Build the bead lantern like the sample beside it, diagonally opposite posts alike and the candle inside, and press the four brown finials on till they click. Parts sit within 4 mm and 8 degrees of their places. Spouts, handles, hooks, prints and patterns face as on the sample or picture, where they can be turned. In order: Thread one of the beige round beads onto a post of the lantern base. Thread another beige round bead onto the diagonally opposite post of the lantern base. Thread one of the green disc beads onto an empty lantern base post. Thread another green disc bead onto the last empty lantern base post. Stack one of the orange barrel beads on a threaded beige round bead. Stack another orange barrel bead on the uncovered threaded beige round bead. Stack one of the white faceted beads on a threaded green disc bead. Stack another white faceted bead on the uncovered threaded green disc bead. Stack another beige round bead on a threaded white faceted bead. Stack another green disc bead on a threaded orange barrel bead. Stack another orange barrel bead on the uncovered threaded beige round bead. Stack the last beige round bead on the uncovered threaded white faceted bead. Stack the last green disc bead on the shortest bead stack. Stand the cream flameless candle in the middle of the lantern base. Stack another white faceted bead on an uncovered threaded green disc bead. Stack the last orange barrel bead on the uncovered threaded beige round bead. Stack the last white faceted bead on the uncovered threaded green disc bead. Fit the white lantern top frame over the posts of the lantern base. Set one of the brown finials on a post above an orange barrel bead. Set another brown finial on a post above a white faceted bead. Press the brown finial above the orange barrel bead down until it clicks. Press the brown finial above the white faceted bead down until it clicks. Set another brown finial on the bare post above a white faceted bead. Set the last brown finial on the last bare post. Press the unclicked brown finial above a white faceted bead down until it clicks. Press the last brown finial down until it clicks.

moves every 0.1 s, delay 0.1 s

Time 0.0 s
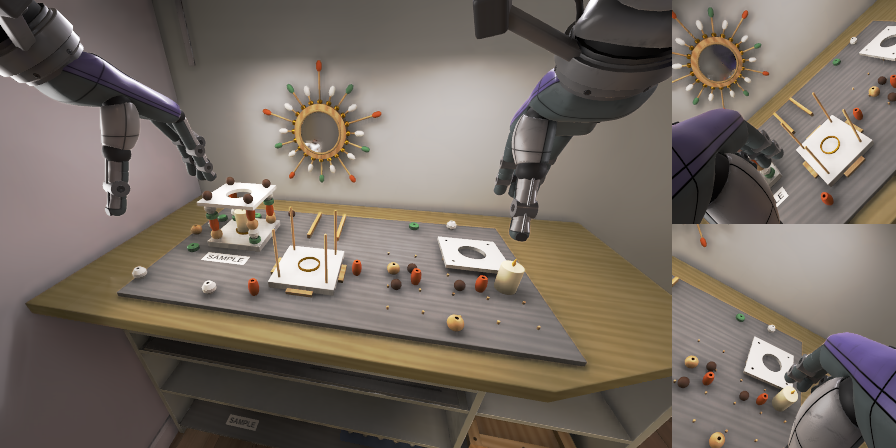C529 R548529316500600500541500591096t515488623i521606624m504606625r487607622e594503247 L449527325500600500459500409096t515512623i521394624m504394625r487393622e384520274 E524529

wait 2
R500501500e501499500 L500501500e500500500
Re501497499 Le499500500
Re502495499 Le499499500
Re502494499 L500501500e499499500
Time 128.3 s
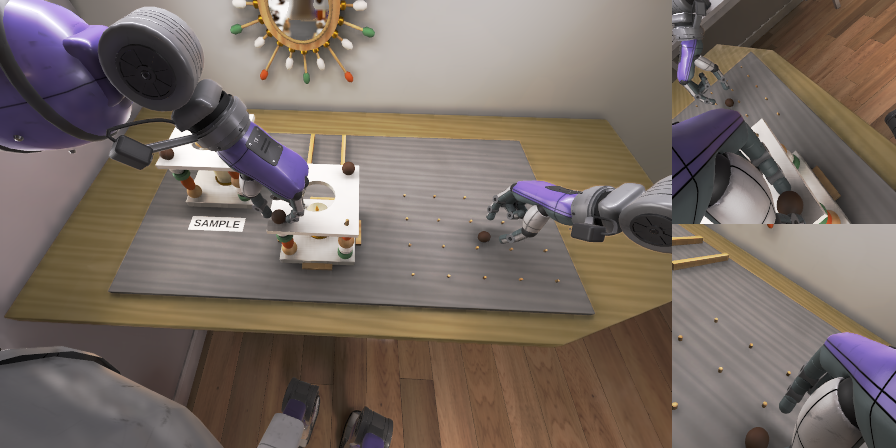C559 R576608314483599497483500599021t515522624i515572625m507544574r490540566e619532229 L478582305486599502403486518011t515470624i515434626m507455562r490457556e390534292 E520559

R494518499t500502500i500498500 L501494500t500497500i500502500m499501512r500503510
R496512499t500504500i500496500 L501491500t500495500
R498507499t500504500i500496500 L501490501i500502499
R500503500t500504500i500496500 L501493501t500496500m500500503r500500503
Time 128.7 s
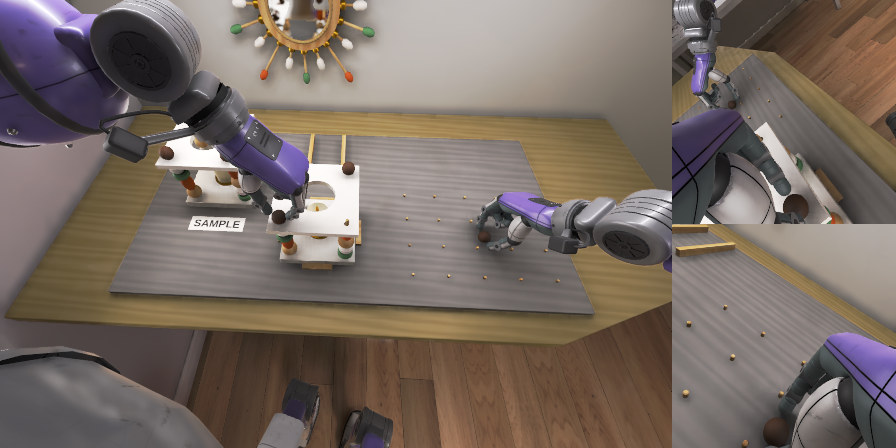C559 R574614313483599497483500599016t515525624i515569625m507544574r490540566e618535231 L478579305486599503403486518006t515467624i515436626m506456574r490460565e391533292 E520559

Rt500503500i500496500 L501497500t500496500
Rt500503500i500496500 Lt500496500i500499500
Rt500503500i500496500 Lt500496500i500498500
Rt500504500i500495500 Lt500496500
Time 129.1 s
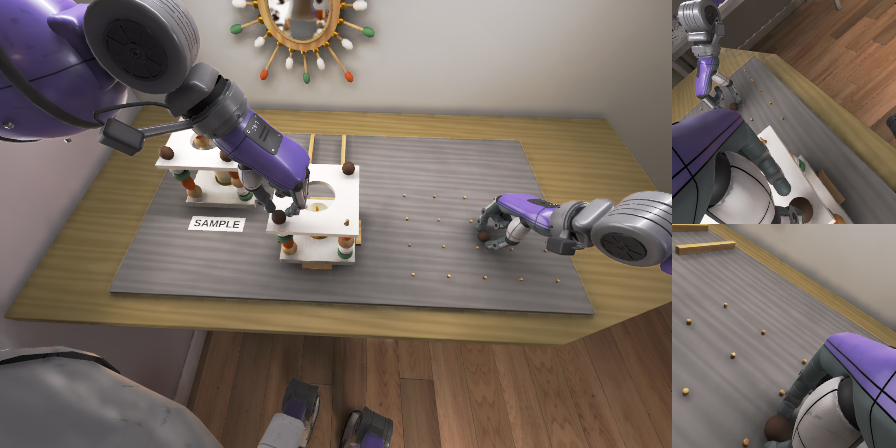C559 R574614313483599497483500599011t515528624i515565625m507544574r490540566e618535231 L478578305486599502403486518002t515463624i515435625m506456574r490460566e391533293 E520559

Rt500499500i500499500 Lt500496500
Rt500503499i500496499r500500499 Lt500496500i500498500
Rt501508498i501492497m500500497r500500497 L500501500t500499499i500500501
L500502500t500495498i500505499m500500499r500500499
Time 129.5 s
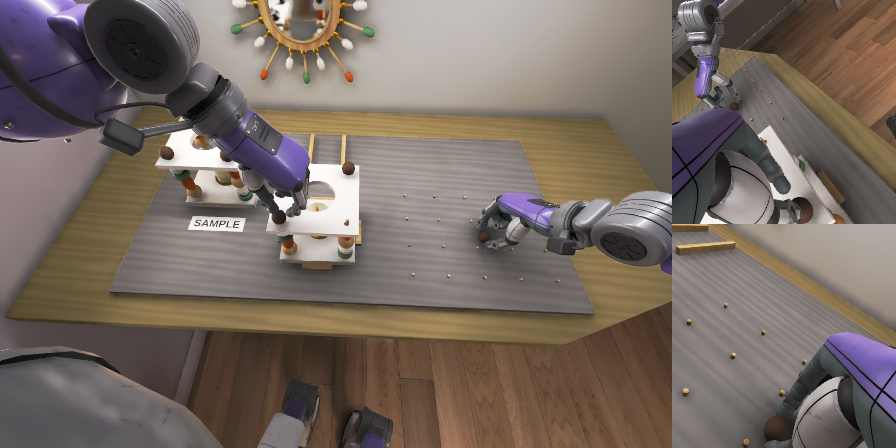C559 R574614313483599497483500599010t515529624i515563625m507544573r490540565e618535231 L478578305486599502403486518000t516458624i515433625m506456574r490460566e391533293 E520559

Rt501509498i501492498m500500497r500500497 L500504500t500498500i500503500m499500500r500499500
Ri501493499m500500497r500500497 L500506500t499499501i500505500m500500501
Rt500506498i500496499m500500497r500500497 L499509500t500504501i500502501m500500501r500500501
Rt500504499i500498499m500500497r500500497 L499513500i500504500
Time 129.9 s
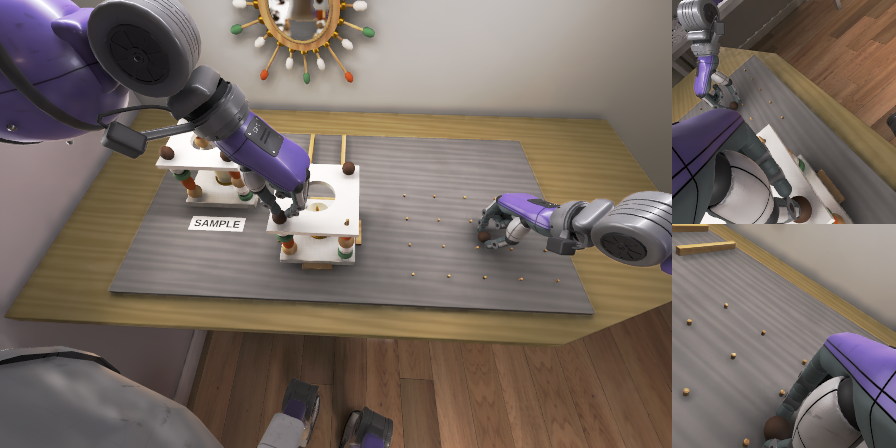C559 R574614313483599497483500599009t515529624i515562625m507544569r490540561e618535231 L478579306486599503403486518000t514458624i516438626m506457575r490459566e391534293 E520559

Rm500500497r500501498 L499514500i500505500
Ri501497499m500500499 L499513500t501502500i500505500
Rr500501500 Lt501500500i500502499
Lt502495499i501505498m500500498r500500498
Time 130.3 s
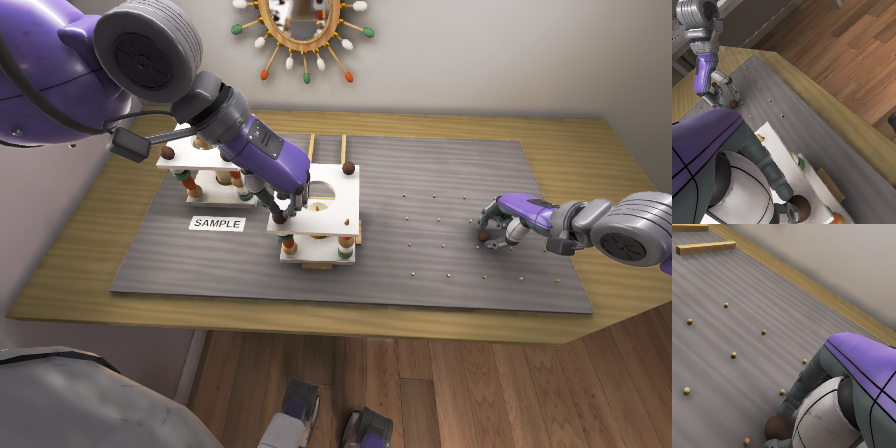C559 R574614313483599497483500599010t515529624i516563625m507544567r490541560e618535231 L478580306486599503403486517000t514461623i516441626m506457575r490460566e391534293 E520559

Lt502494499i501506498m500500497r500500497
Li501506498
Lm500500497r500500497
R500500502 Lm500500497r500500497
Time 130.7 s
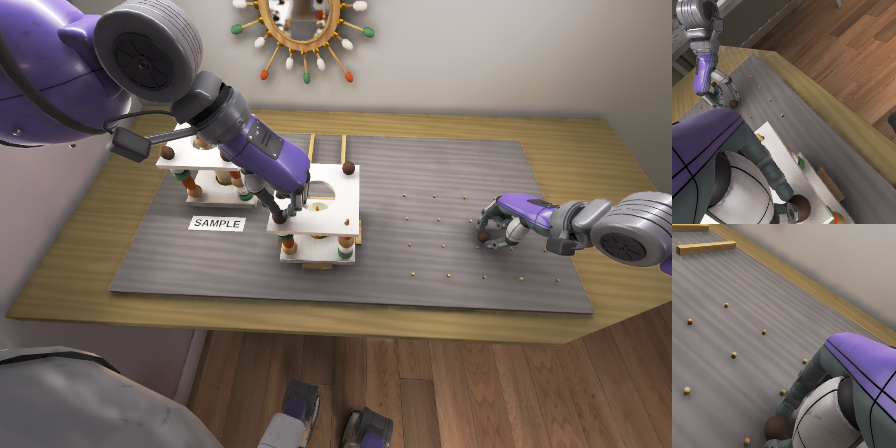C559 R574614313483599497483500599010t515529624i516563625m507544567r490541560e618535231 L478580306486599503403486517000t514460623i516441625m506456572r490460563e391534293 E520559

hold
Lm500500497r500500497
hold
Lm500500497r500499498
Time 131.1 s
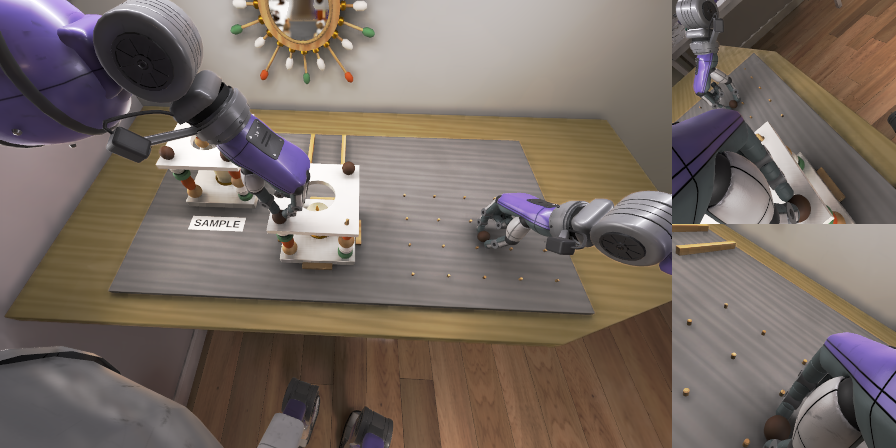C559 R574614314483599497483500599010t515529624i516563625m507544567r490541560e618535231 L478580306486599503403486517000t514460623i516442625m506456568r490460559e391534293 E520559

hold
L499512499
L499514499
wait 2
R500498501 L499507500
R500494501 L500500501499500500500t502496499i501504499r500499500
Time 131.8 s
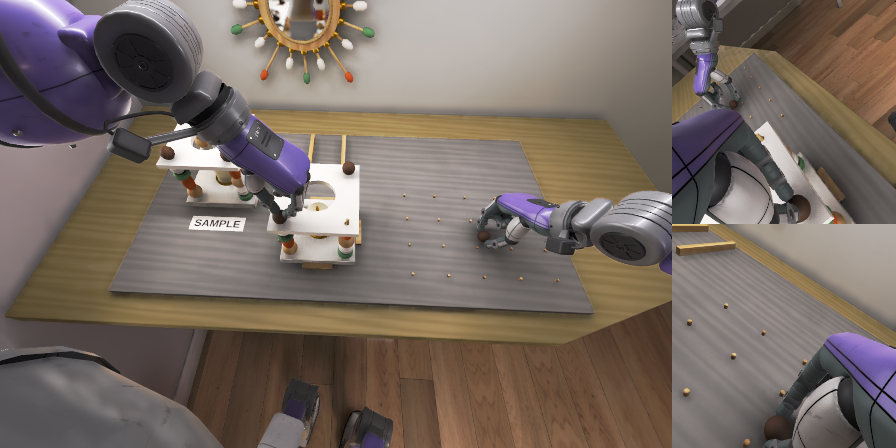C559 R574614314483599497483500599010t515529624i516563625m507544567r490541560e618535231 L478580306486599503403486517000t514459623i516442625m506456566r490459559e391534293 E520559

R498484501 L500495501t500499500i500501500r500499500
R494474500 L500490501t499501500i499499500r500501500
R483467498 L499487509499497499500t499505501i499496501m500500501r500501501
R471466496e500487504 L498486518499494499500t500512501i499490501m500500502r500501504
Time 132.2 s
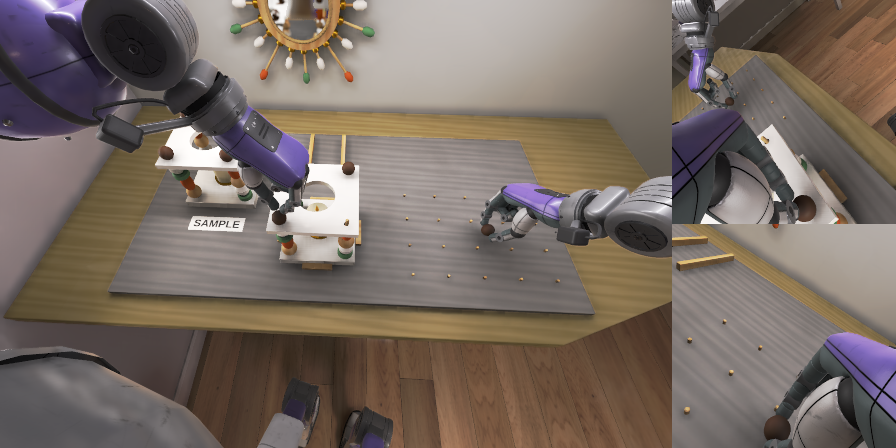C559 R571604313483599498483499599010t515529624i516563625m507544567r490541560e619531230 L478576307487599502402486516000t514460623i516442625m506456566r490459559e391533293 E520559

R461469495499499500500 L494488522498489498500t501517501i499485501r500501505
R457474495t502505499i500496499 L491491522498484496500t501517500i499486500m500500502r500501505
R454477494t502506499i500495499 L490494520498482496500t501512500m500500502r500500504
R453479493t501507499i500494499m500500499r500500499 L490495518498482496500m500500502
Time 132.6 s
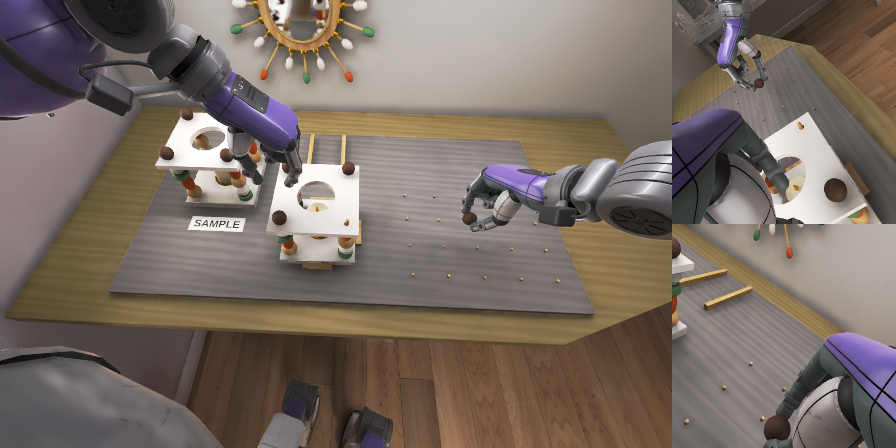C559 R553592311483599497483500598009t516529624i515563625m507544567r490541560e617528236 L475572316491600497400491496021t515478624i515427625m506456569r490460565e389530290 E520559

R452481494t501508498i501493498m500500498r500501498 L489495518497482496500i500499500m500500505
R452483494i501492498m500500497e486497533 L489496518497482496500
R451484494r500501498e482495537 L489496518498482496500
R451485494t500508498m499501498r500501498e478495539 L488496517498482496500
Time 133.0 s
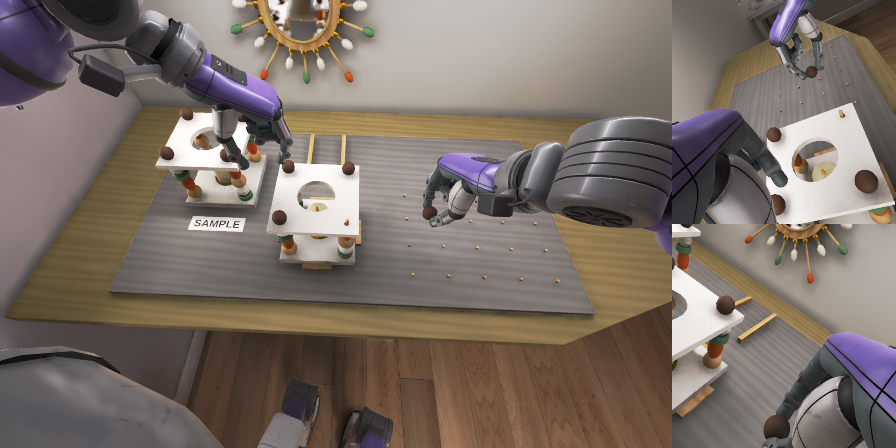C559 R532584308483599497483500598009t516530624i515563625m507544565r490542558e611527250 L471570323499600491405496470024t515480624i515426625m506456574r490460566e385527284 E520559

R452485494e475496539 L487497516498483496500
R453485494e473495538 L487497517497482496500
R463489495 L488497517497483496500
R473491496 L488497517498482496500
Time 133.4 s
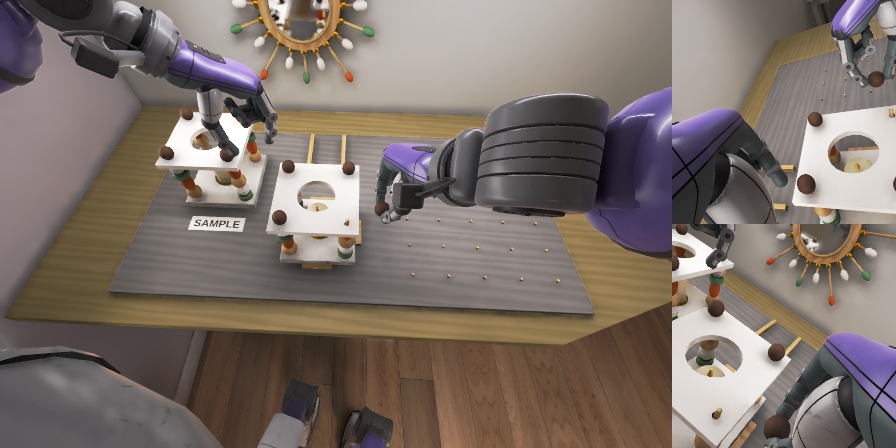C559 R512578306483599497482500598009t515530624i515563625m506545564r490543556e600525265 L465568331509599488417500444025t515480624i515426625m506456574r490460566e383524280 E520559

R487496498 L488497516498482496500
Rt500505499i501495499 L488497516497482496500
R500500500500500501500t500503499i500497499m500499501r500499501 L488497516497483496500
Rm500499503r500499503 L487497516498483497500
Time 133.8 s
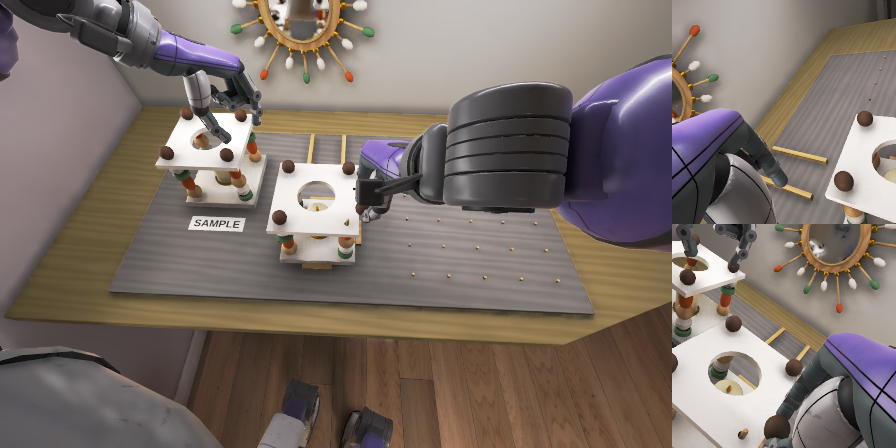C559 R510577305483598497483500598009t515530624i515563625m506545564r490543556e597525268 L461567338517598487433502426025t515480624i515426625m506456574r490460566e381522277 E520559

L487498516498482497500
Rm500500503r500499503 L487498515498483496500
L487498516498483496500
L487498516497482496500
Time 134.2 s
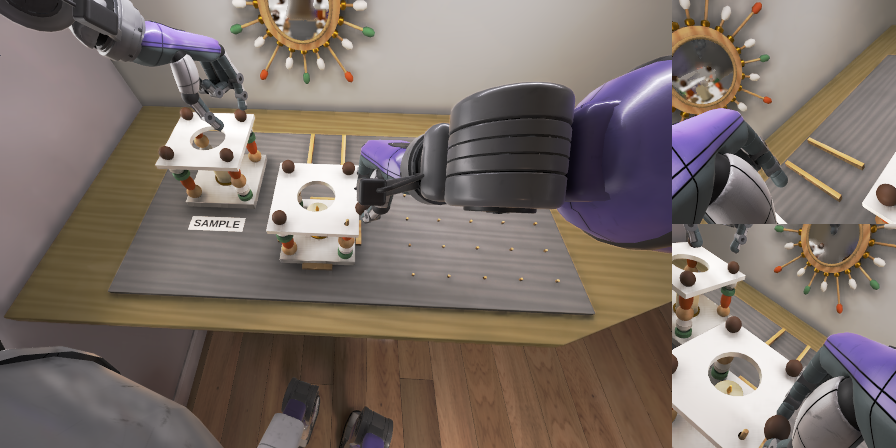C559 R510577305483598497482500598009t515529624i515563625m506544567r490541560e597525268 L455565345526596489457502410025t515480624i515426625m506456574r490460566e380521274 E520559

L486497517497482496500
L485497518498483496500
L485497518499488498500
L486497518499492499500
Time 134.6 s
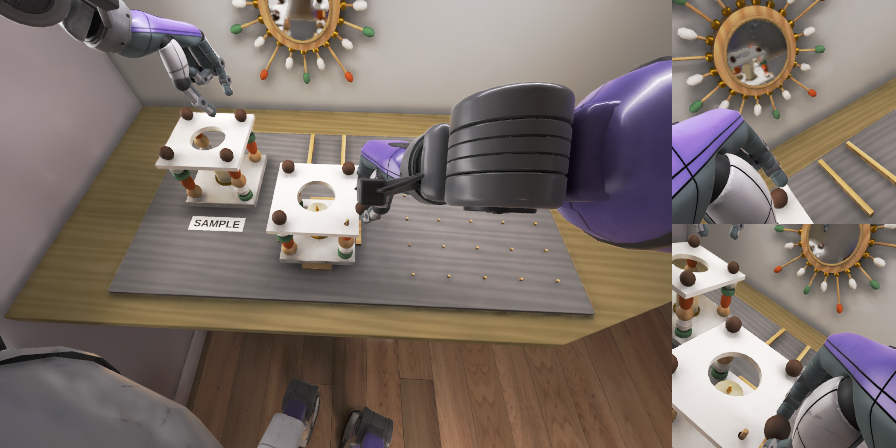C559 R510577305483598497482500598009t515529624i515563625m506544567r490541560e597525268 L450564352533594493476501403025t515480624i515426625m506456574r490460566e380520274 E520559

L491499512
L497500504
hold
hold
hold
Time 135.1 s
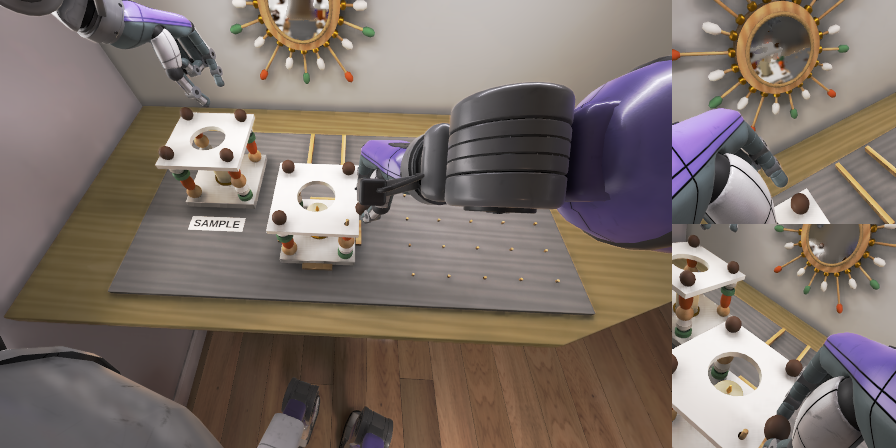C559 R510577305483598497482500598009t515529624i515563625m506544567r490541560e597525268 L448564355533594493479500402025t515480624i515426625m506456574r490460566e380521275 E520559

hold
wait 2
R493502498
R487504497
R486505497
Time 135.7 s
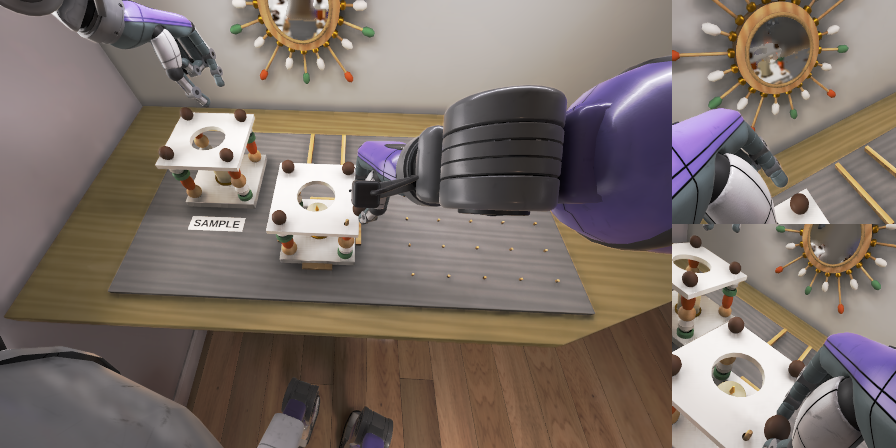C559 R507578305483598497482500598009t515529624i515563625m506544567r490541560e595525270 L447564355533594493479500402025t515480624i515426625m506456574r490460566e380521275 E520559

R490505498
R495505498
R498505499
R499505500
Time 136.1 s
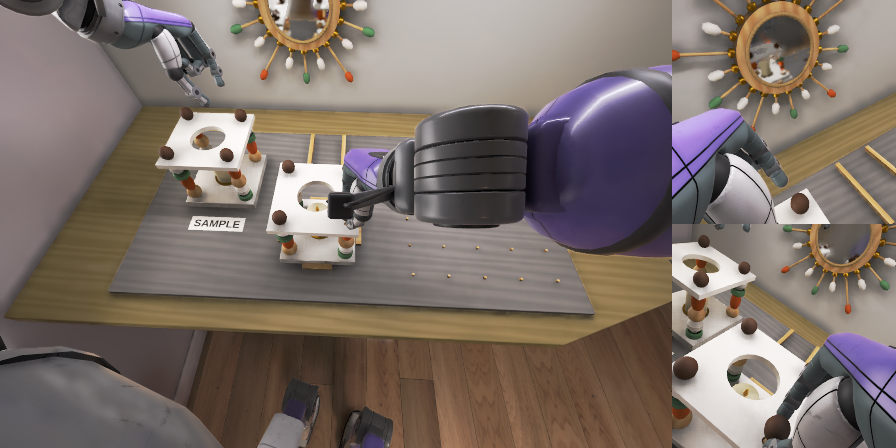C559 R504580304483598497483500598009t515529624i515563625m506544567r490541560e593527272 L448564355533594493479500402025t515480624i515426625m506456574r490460566e380521275 E520559

R500506500t499503500
R500507500t500501500i500499500
R500507500t500499500i500501500
Ri500502500
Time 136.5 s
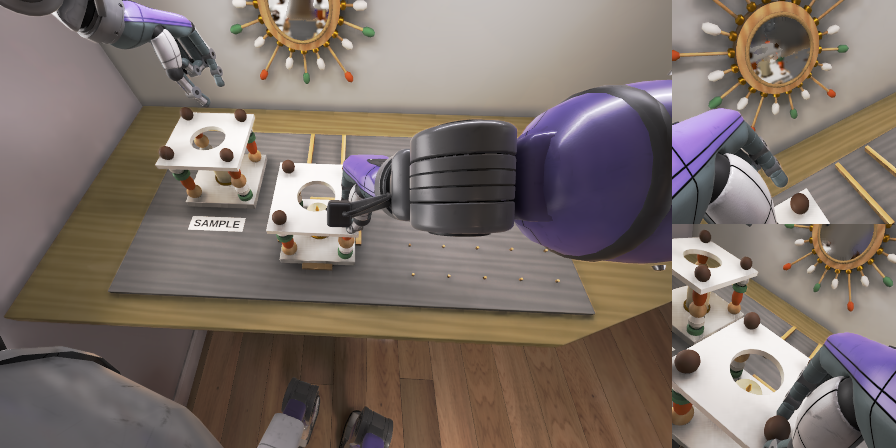C559 R504582304483598497482500598011t515528624i515564625m506544567r490541560e593529272 L448564355533594493479500402025t515480624i515426625m506456574r490460566e380521275 E520559

Rt500499500
R500497500
R500493501t500503500i500498500m500499507r500499506
R500489501t500505500i500496500
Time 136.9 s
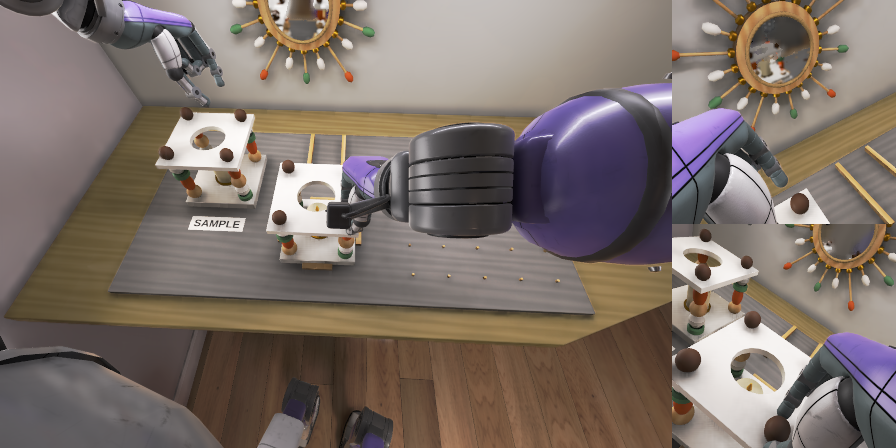C559 R504581304483598497482500598011t515528624i515565625m506544569r490541561e593528272 L448564355533594493479500402025t515480624i515426625m506456574r490460566e380521275 E520559

R500489501t500505500
R500493500t500504500i500496500
R500496500t500504500i500496500
Rt500504500i500496500
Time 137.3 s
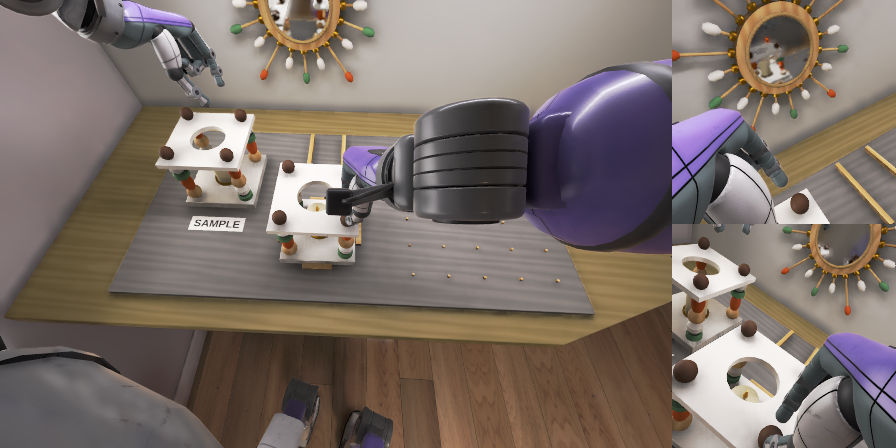C559 R504578304483598497483500598003t515534624i516560625m506543574r490540566e593526272 L448564355533594493479500402025t515480624i515426625m506456574r490460566e380521275 E520559

Rt500504500i501496500
Rt500504500i501496500
Rt500504500i501496500
R500501500t500504500i500496500
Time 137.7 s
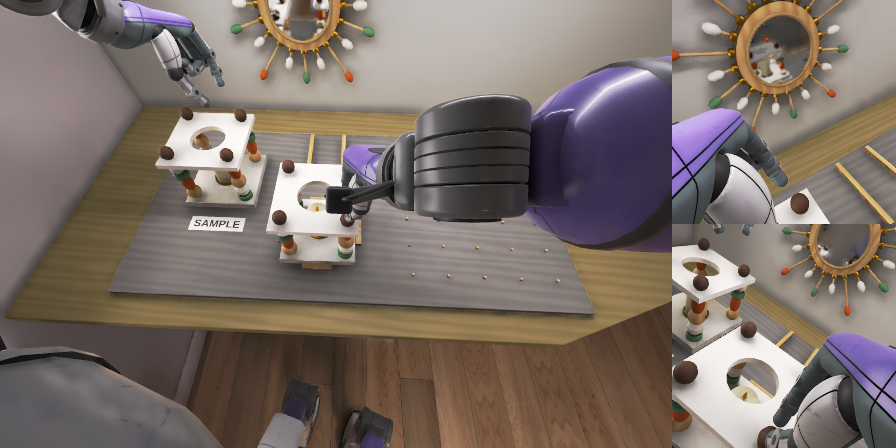C559 R504578304483598497483500598000t515538624i517556625m506543574r490540566e593526272 L448564355533594493479500402025t515480624i515426625m506456574r490460566e380521275 E520559

Rt500504500i500496500
R500502500t500502499i500498499
R500504500t500507498i501493498m500500498r500500498
R500506500t500506498i501494498m500500497r500500497
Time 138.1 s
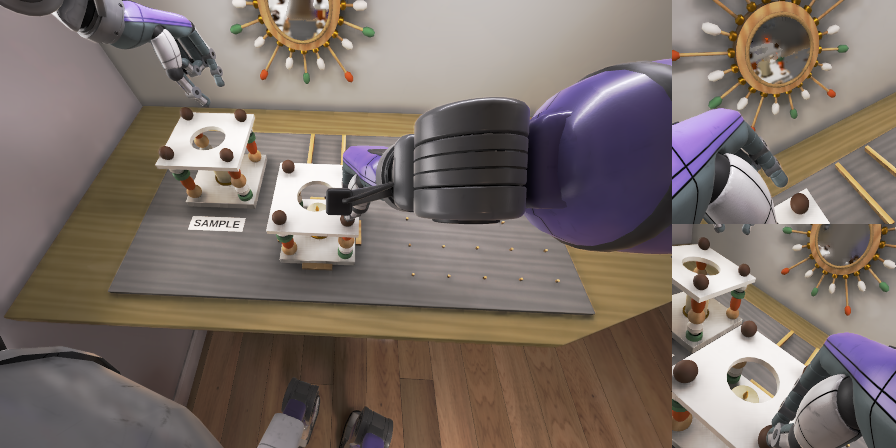C559 R504579304482598497482500598000t515540624i516553625m506543574r490540566e593527272 L448564355533594493479500402025t515480624i515426625m506456574r490460566e380521275 E520559

R500509500t500508498i501492498m500500497
R499513500t501508498m500500497r500500497
R499515500m500500497r500500497
R500515500499500499500m500500497
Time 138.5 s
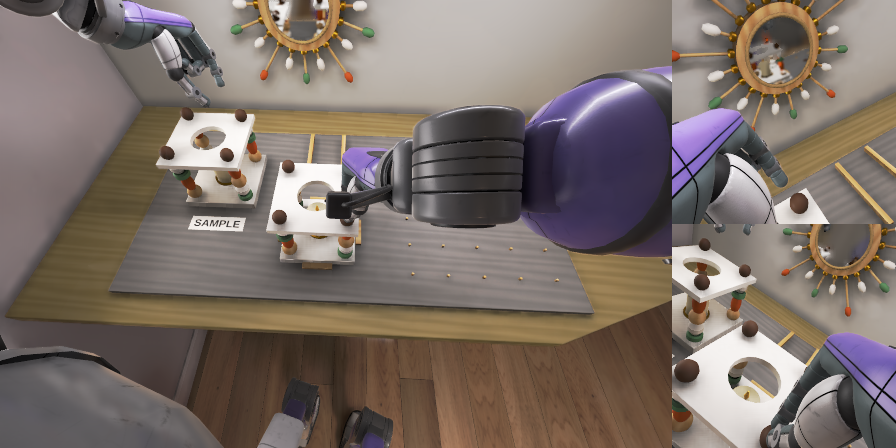C559 R504579305482598498482499598000t515539625i517552626m506543570r490541562e593528272 L448564355533594493479500402025t515480624i515426625m506456574r490460566e380521276 E520559

Rm500500497r500500497
Rm500500497r500501498
hold
R500513500
R500507500
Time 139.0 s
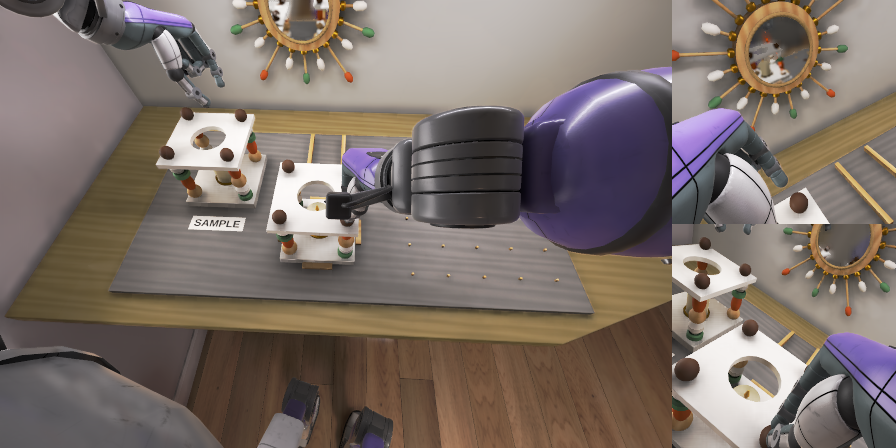C559 R504579305482598498482499598000t515539625i517552626m506543566r490541559e593527272 L448564355533594493479500402025t515480624i515426625m506456574r490460566e380521276 E520559

R500500500t501509497m500501499r500501499
R500495500t500502499i500500499m500500501r500500501
R501490500m500500505r500499505
R510486503500501500500t500493500i499508500m500499508r500498507
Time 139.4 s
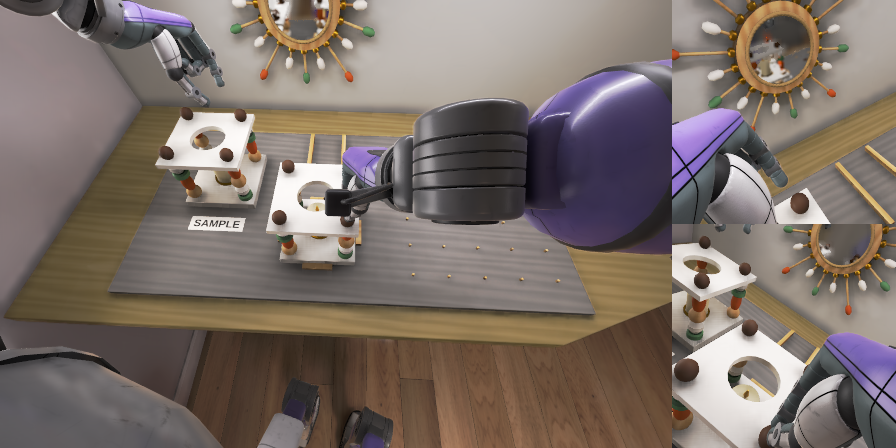C559 R504578304483598496482500598000t515540624i516552625m506544566r490542559e593525272 L448564355533594493479500402025t515480624i515426625m506456574r490460566e380521275 E520559

R522485506500502501500t500487500i498513500m500500506
R535486512500505502500t500483500i499518500m500500503r500500503e527489474
R545487517500508503500t500484500i499516500m500500501e531491467
R549488521500509504500m500500501e530495464
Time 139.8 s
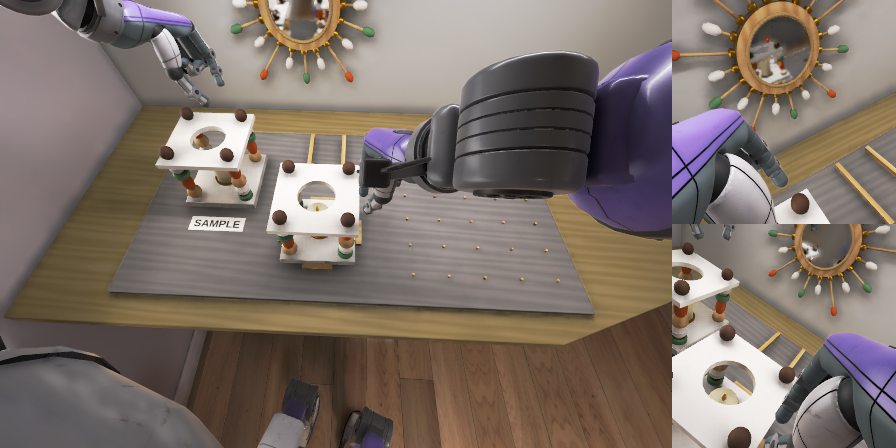C559 R515572308481598498488500599013t515527624i515567625m506543573r490540566e603521262 L448564355533594493479500402025t515480624i515426625m506456574r490460566e380521275 E520559

R548491521500509505500e526499465
R549492522500510505500
R550493523500511505500
R550494523500511504500
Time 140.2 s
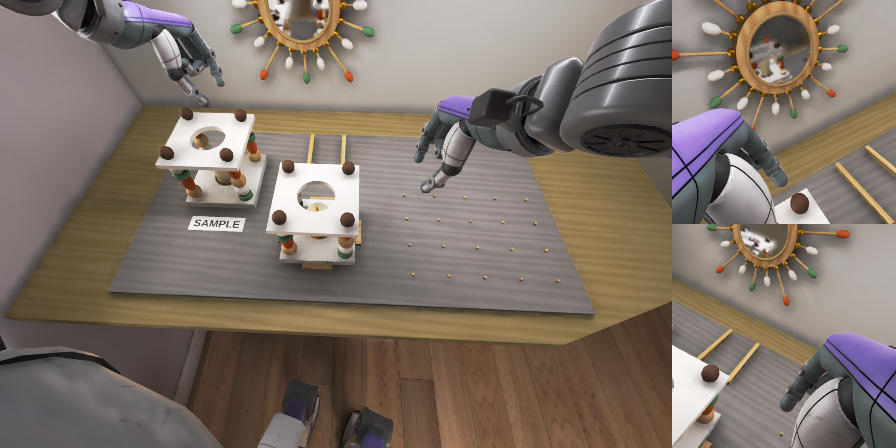C559 R536567317474596501502500600024t515520624i515574625m506543574r490540566e612521248 L448564355533594493479500402025t515480624i515426625m506456574r490460566e380521275 E520559

R549495523500510504500
R547495522501509504500
R547495522501509504500
R538497518500506502500
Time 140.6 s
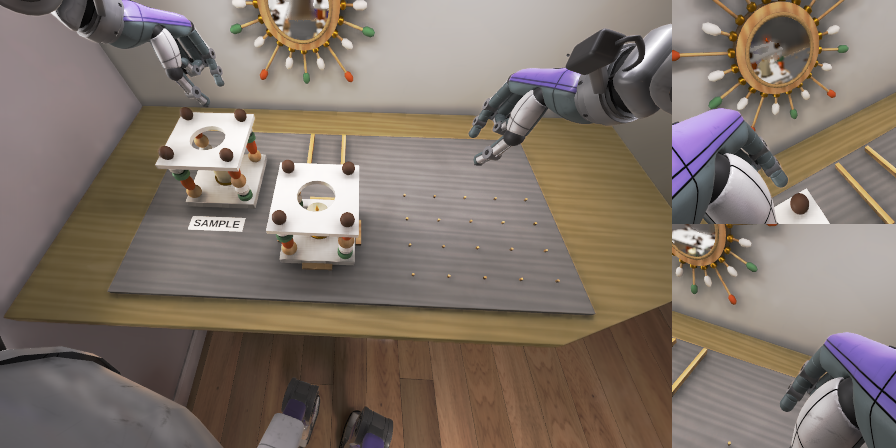C559 R559564328467594506518500598024t515519624i515574625m506543574r490540566e616522240 L448564355533594493479500402025t515480624i515426625m506456574r490460566e380521275 E520559

R527498513500503501500
R513499507
hold
R500500500
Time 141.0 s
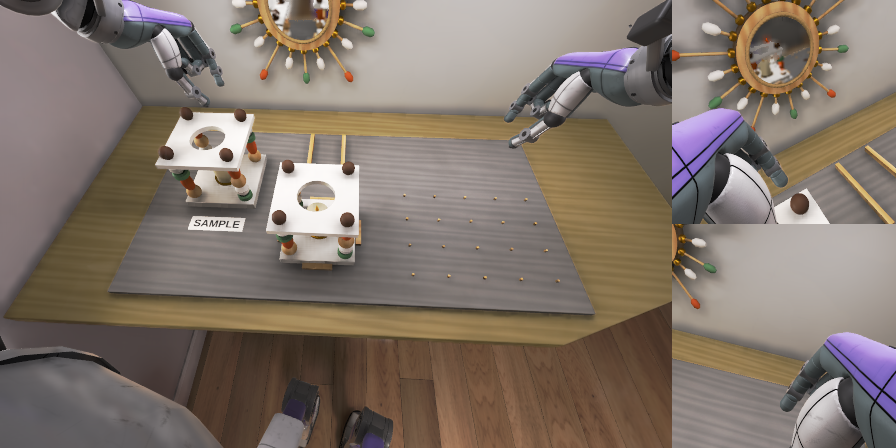C559 R566564332466594507520500598024t515519624i515574625m506543574r490540566e616523239 L448564355533594493479500402025t515480624i515426625m506456574r490460566e380521275 E520559

hold
hold
hold
hold
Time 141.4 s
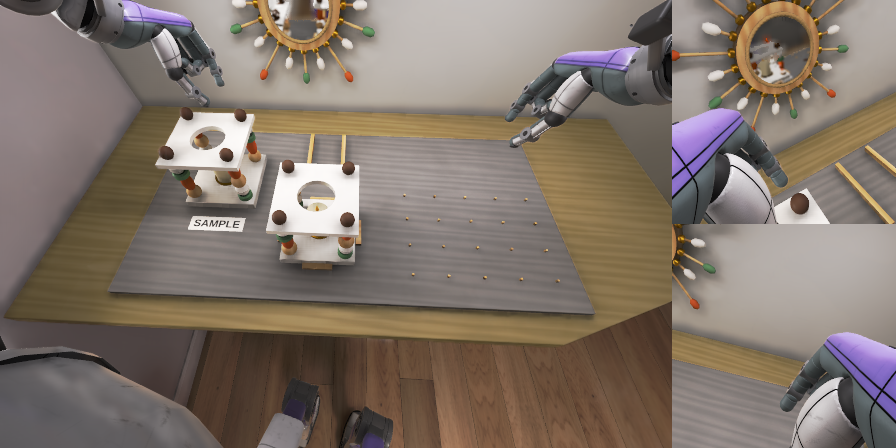C559 R566564332467594507520500598024t515519624i515574625m506543574r490540566e616523239 L448564355533594493479500402025t515480624i515426625m506456574r490460566e380521275 E520559

hold
hold
hold
hold
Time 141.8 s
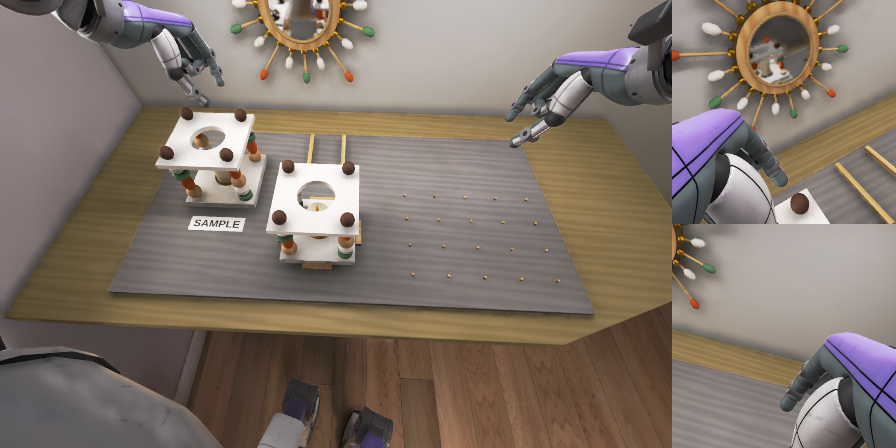C559 R566564332467594507520500598024t515519624i515574625m506543574r490540566e616523239 L448564355533594493479500402025t515480624i515426625m506456574r490460566e380521275 E520559

done
